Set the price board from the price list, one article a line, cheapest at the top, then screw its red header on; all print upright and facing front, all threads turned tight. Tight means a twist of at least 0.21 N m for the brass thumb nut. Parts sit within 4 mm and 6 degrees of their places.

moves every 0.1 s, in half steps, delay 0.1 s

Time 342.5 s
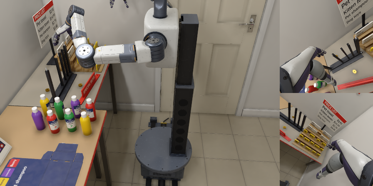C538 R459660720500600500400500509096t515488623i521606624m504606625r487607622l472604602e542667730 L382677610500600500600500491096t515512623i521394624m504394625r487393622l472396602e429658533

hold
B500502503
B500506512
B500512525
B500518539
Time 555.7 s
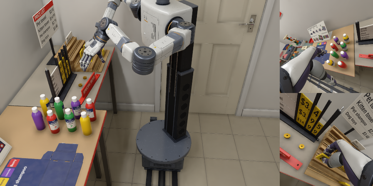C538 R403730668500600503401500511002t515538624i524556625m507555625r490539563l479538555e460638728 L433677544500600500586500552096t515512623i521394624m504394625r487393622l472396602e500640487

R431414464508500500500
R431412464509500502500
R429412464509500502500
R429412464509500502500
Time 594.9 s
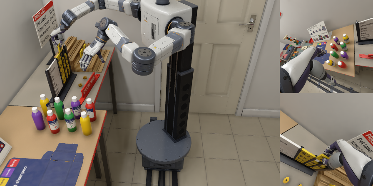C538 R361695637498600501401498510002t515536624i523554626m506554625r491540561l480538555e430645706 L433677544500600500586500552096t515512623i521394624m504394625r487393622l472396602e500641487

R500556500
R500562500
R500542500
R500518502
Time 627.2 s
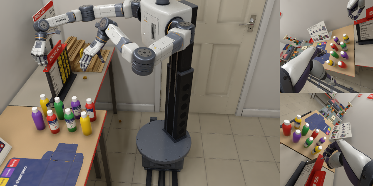C538 R355695577500600500490500401000t517547619i523556623m505551621r491540560l479538554e411649659 L433677544500600500586500552096t515512623i521394624m504394625r487393622l472396602e500641487

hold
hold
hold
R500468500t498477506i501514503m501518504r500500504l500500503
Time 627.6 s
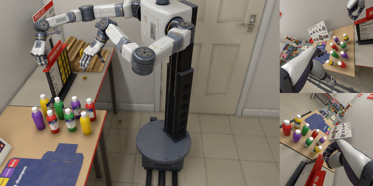C538 R355694577500600500490500401000t517547619i523556623m505551621r491540560l479538554e411649659 L433677544500600500586500552096t515512623i521394624m504394625r487393622l472396602e500641487

R503438505500504500500t498465506i501520503m501528504
R515426527500516500500i501523502m501526503
R530446554500528500500i500514500m500514500r499500502l500500501
R539468573500538500500l500500501
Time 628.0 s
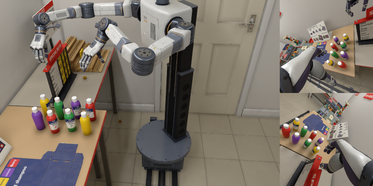C538 R357684580500600500483500401047t515515625i524577626m506579626r491540564l479538557e411646663 L433677543500600500586500552096t515512623i521394624m504394625r487393622l472396602e500641487

R544488578500542498500r500500502e532482610
R544498576500542498500l500501501
R543500574500542498500
R543500574500542500500l500501501
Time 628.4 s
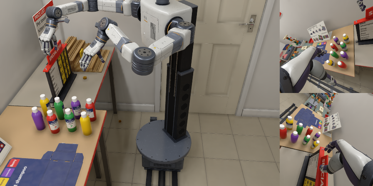C538 R365681595500600500457500410054t515512625i523581625m506581625r490540566l479539559e417642683 L433677544500600500586500552096t515512623i521394624m504394625r487393622l472396602e500641487

R544504576500544500500
R544518576500544500500
R544536576500542498500
R540562570500540498500
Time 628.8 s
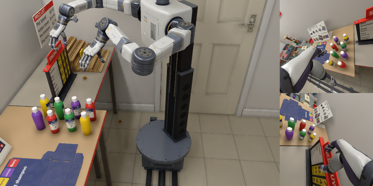C538 R374683610499600500432499427054t515512625i523581625m506581625r490540566l478539559e426642700 L433677544500600500586500552096t515512623i521394624m504394625r487393622l472396602e500641487

R537584567500538498500
R534600560500534498500
R533606556500530500500
R529610550502528500500
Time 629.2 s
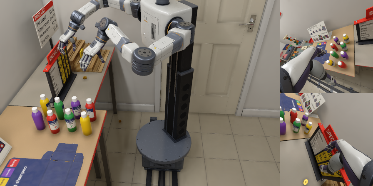C538 R381700623500600500416500446054t515512625i523581625m506581625r490540566l478539559e435644711 L433677544500600500586500552096t515512623i521394624m504394625r487393622l472396602e500641487

R526610547500526500500
R524614546500526500500
R525614543500526500500
R525612543500526500500
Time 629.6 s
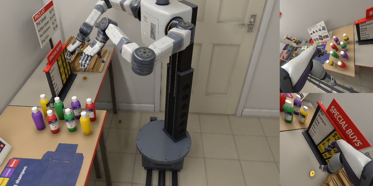C538 R386722632500600500407500462054t515512625i523581625m506581625r490540566l478539559e440646715 L433677544500600500586500552096t515512623i521394624m504394625r487393622l472396602e500641487

R525610543500524500500e494518493
R523610544500524500500e488522486
R522608538500522500500
R515596527500516500500
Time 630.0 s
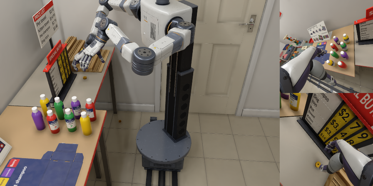C538 R391744641500600500402500478054t515512625i523581625m506581625r490540566l478539559e439650713 L433677544500600500586500552096t515512623i521394624m504394625r487393622l472396602e500641487

R508576515500508500500
R503544505
hold
hold
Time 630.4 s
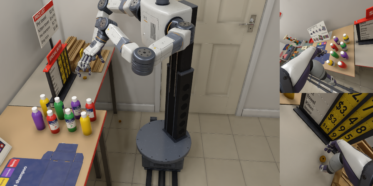C538 R393758644500600500401500483054t515512625i523581625m506581625r490540566l478539559e436656710 L433677544500600500586500552096t515512623i521394624m504394625r487393622l472396602e500641487

hold
hold
R495516505t500505500i500495500m500495500
R493534512502502500500
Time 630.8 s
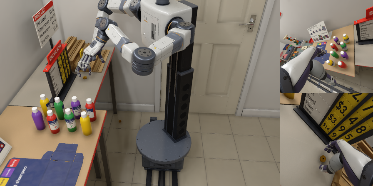C538 R393757644500600500401500483054t515512625i523581625m506581625r490540566l478539559e436657710 L433677544500600500586500552096t515512623i521394624m504394625r487393622l472396602e500641487

R494540510t500505500i500495500m500495500
R497532505t500504500i500495500m500495500
R498518500t500504500m500496500
R500508500t500501500i501500500m501500500
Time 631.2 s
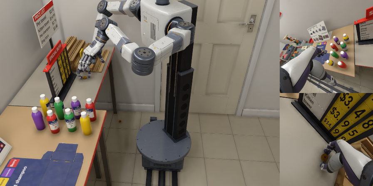C538 R392764645500600501401500484041t515518625i523574625m506574625r490540566l478539559e435660708 L433677544500600500586500552096t515512623i521394624m504394625r487393622l472396602e500641487

Rt500505499i500498500m500498500r500501499
Rt501509498i500495499m500496499r500500497l501500498
Rt501512498i499493499m500494499
Rt501509498i499494499m500495499r500500497l501500497
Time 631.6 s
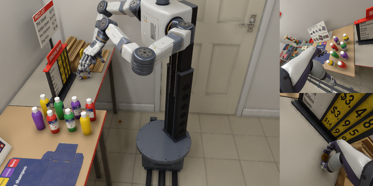C538 R392765645500600501401500484030t515525623i524570625m506570625r490540564l479539558e435660707 L433677544500600500586500552096t515512623i521394624m504394625r487393622l472396602e500641487

Rt500506499m500496499r500500497
Rt500503500i500497500m500497500r500500497l501500498
Rt500503500r500500497l500500498
Rt500505500i500496500m500497500r500500497l500500498
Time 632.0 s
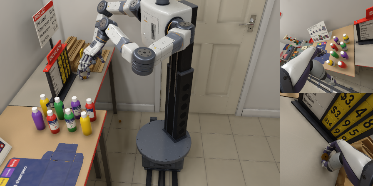C538 R392765645500600501401500484022t515530623i523567625m506567624r491540561l479539555e435660707 L433677544500600500586500552096t515512623i521394624m504394625r487393622l472396602e500641487

Rt500506499i500496499m500496499l500500498
Rt500507498i500495499r499501498l500501498
Rm500495499l500501498
Rt501507498r500501498
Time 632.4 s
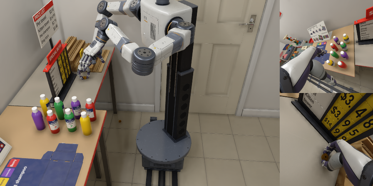C538 R392765645500600501401500484021t515530623i524565625m507566625r490540558l479540553e435660707 L433677544500600500586500552096t515512623i521394624m504394625r487393622l472396602e500641487

Rr500501499l500501499
Rr500501499l500501499
hold
hold
R500490500r500501499
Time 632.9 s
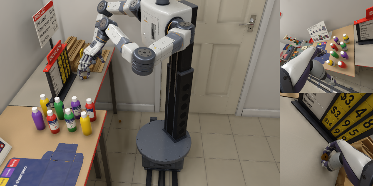C538 R392765645500600501401500484021t516529623i524565625m507565625r490541557l478541551e435660707 L433677544500600500586500552096t515512623i521394624m504394625r487393622l472396602e500641487

R500478500
R498472500
R500474500
R500482500
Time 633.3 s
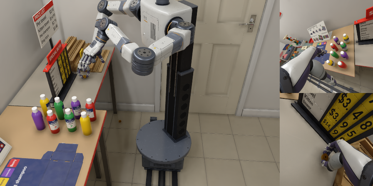C538 R392762645500600501401500484021t516529623i524565625m507566625r490542556l478541551e436658709 L433677544500600500586500552096t515512623i521394624m504394625r487393622l472396602e500641487

hold
hold
R500500498
hold
hold
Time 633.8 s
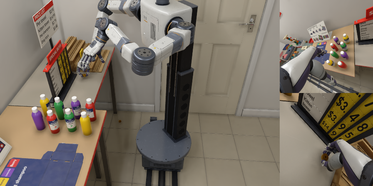C538 R392759645500600501401500484021t516529623i524565625m507566625r490542556l478541551e436657709 L433677544500600500586500552096t515512623i521394624m504394625r487393622l472396602e500641487

R493470489500494500500
R488438476500486500500
R481408466500480500500t501509498r499501500
R480396462500478500500
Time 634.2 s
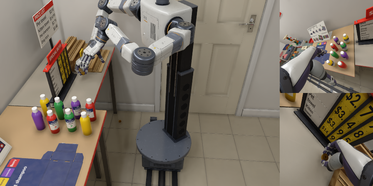C538 R390752642500600501402500478021t516529623i524565625m507566625r490542556l478541551e437655711 L433677544500600500586500552096t515512623i521394624m504394625r487393622l472396602e500641487

R477388458500478500500
R477386456500476500500t501509498i499495499m499495498
R475386457500476500500
R476386454500476498500e493474498
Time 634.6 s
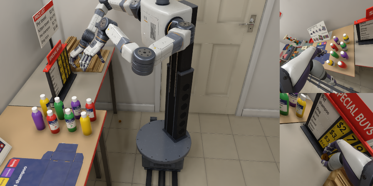C538 R386730634500600501407500463020t516530624i524565625m506565625r490543556l478541551e438649713 L433677544500600500586500552096t515512623i521394624m504394625r487393622l472396602e500641487

R475388457500476498500
R474388455500474500500
R473394451500472500500
R469396442498470500500
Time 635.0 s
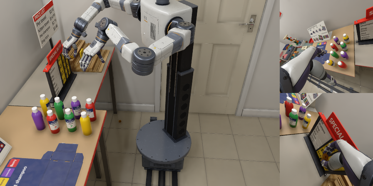C538 R381708625500600501414500448020t516530624i524565625m506565625r490543556l478541551e437644712 L433677544500600500586500552096t515512623i521394624m504394625r487393622l472396602e500641487

R465402433498464500500
R461410427500460500500
R458420422500458500500
R458434422500458500500e447484429
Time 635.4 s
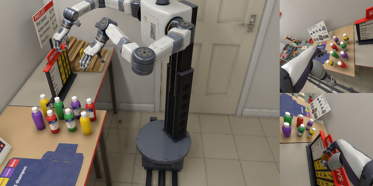C538 R374689612500600500430500429020t516530624i524565625m506565625r490543556l478541551e430643705 L433677544500600500586500552096t515512623i521394624m504394625r487393622l472396602e500641487

R458454422500458500500e450486424
R458472424500456500500e453492419
R458490424500458502500e456502414
R458496422499458502500e461506409
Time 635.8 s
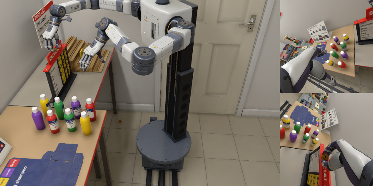C538 R365680597501600500454501411020t516530624i524565625m506565625r490543556l478541551e419640689 L433677544500600500586500552096t515512623i521394624m504394625r487393622l472396602e500640487

R458502422500458502500e465508400
R459508426500458500500t500509498m501495499e468508390
R466534438500464500500
R474560453498474500500
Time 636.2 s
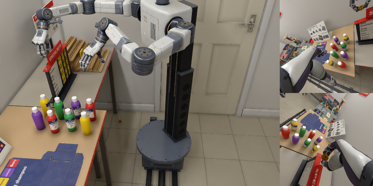C538 R357681581501600500481500402020t516530624i524565625m506565625r490543556l478541551e412641669 L433677544500600500586500552096t515512623i521394624m504394625r487393622l472396602e500641487

R485574475500486502500
R492564492
R499538502
R500514502
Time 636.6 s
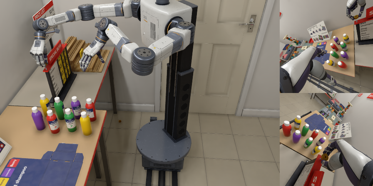C538 R354694577500600501490501401020t516530624i524565625m507565625r490543556l478541551e411647659 L433677544500600500586500552096t515512623i521394624m504394625r487393622l472396602e500640487

hold
hold
hold
R500502500498500500500
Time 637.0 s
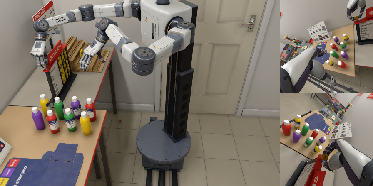C538 R355695577500600501490501401020t516530624i524565625m507565625r490543556l478541551e411648659 L433677544500600500586500552096t515512623i521394624m504394625r487393622l472396602e500640487

R500504500
R502506500
R502506500
R500508500
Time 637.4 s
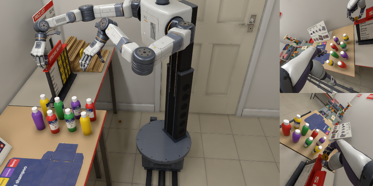C538 R355695576500600500490500401020t516530624i524565625m507565625r490543556l478541551e411649659 L433677544500600500586500552096t515512623i521394624m504394625r487393622l472396602e500640487

R500510500
R500510500
R500508500
R500504500
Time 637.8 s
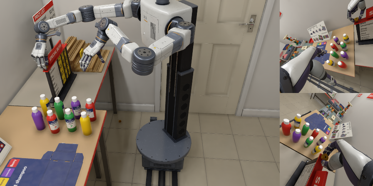C538 R355697576500600500490500401020t516530624i524565625m507565625r490543556l478541551e411650659 L433677544500600500586500552096t515512623i521394624m504394625r487393622l472396602e500640487

hold
hold
R500506500
R500510500500504500500
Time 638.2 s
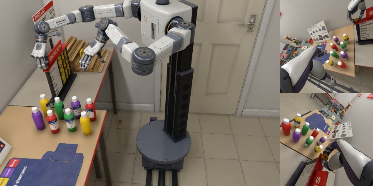C538 R355698576500600500490500401020t516530624i524565625m507565625r490543556l478541551e411650659 L433677544500600500586500552096t515512623i521394624m504394625r487393622l472396602e500640487

R500508500500532500500
R500502500500562500500e502478541
R500502500500578500500
R500502500500584498500
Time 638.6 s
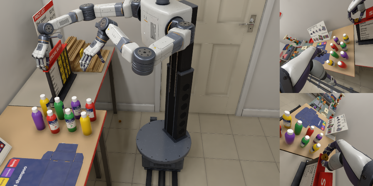C538 R355699577500600500464500407020t516529624i524564625m507565625r490543556l478541551e411649663 L433677544500600500586500552096t515512623i521394624m504394625r487393622l472396602e500641487

R500502500500584498500e503498512
R501502498500588498500e503526495
R500502498500600500500e499536471
R500502498500602500500t502510497i499497499
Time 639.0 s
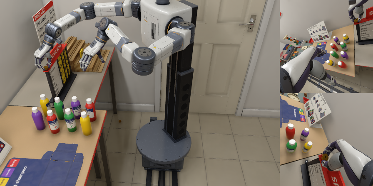C538 R355699576501600500418501442020t515530624i524564625m507565625r490543556l478541551e412648666 L433677544500600500586500552096t515512623i521394624m504394625r487393622l472396602e500640487

R500500500500570502500
R500500500500530500500
hold
hold
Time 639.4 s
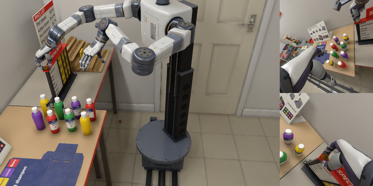C538 R355699576500600500402500479020t515530624i523565625m507565625r490543556l478541551e411651660 L433677543500600500586500552096t515512623i521394624m504394625r487393622l472396602e500641487

Rm499495498
Rt501504499i500498500m500497499
R500502500t499500500i499500500m501500500
Rt500498500i500502500m500502500
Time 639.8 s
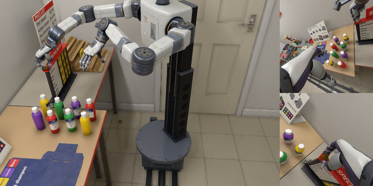C538 R355699576500600500402500479022t515529624i523565625m507566625r490543556l478541551e411651660 L433677544500600500586500552096t515512623i521394624m504394625r487393622l472396602e500641487

R500504500t500496500i500504500m500505500
Rt500488500i500512500m500512500r500499502l500499501
Ri500510500m500510500r501497504l500499503
Rr500498506l501497504
Rm499501500r500500504l501499505
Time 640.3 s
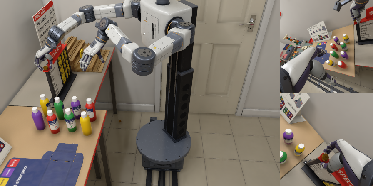C538 R355699576500600500402500479042t515519624i523575625m507576626r490541558l478540552e411651660 L433677544500600500586500552096t515512623i521394624m504394625r487393622l472396602e500641487

Rr500500503
Rl501499499
hold
hold
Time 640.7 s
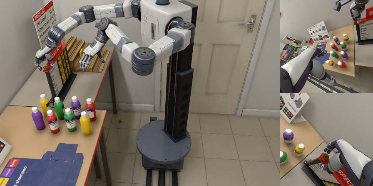C538 R355699576500600500402500479046t515516624i523577625m506577625r490540563l479539557e411651660 L433677544500600500586500552096t515512623i521394624m504394625r487393622l472396602e500641487

hold
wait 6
R485502516
R470504530
R456504532
